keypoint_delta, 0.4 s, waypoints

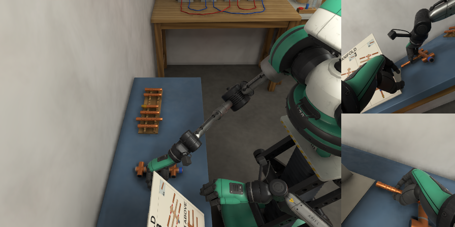R -85 817 461, -15 89 -44, -99 -15 4, 4, tips 15 33 124, 16 58 125, 7 45 63, -10 42 56, -22 42 51. L 98 761 402, -54 83 14, 84 55 -4, 13, tips 15 -27 124, 15 -67 125, 6 -44 74, -10 -40 66, -21 -39 60. Base. Camera 837, -2 69 72, 100 3 0

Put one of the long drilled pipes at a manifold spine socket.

R501499508496500501505501501t502514496i502488496m500500500r500500500l500500500 L500500500504502500496497500t500501500i500499500m500500500l500500500 B500500500
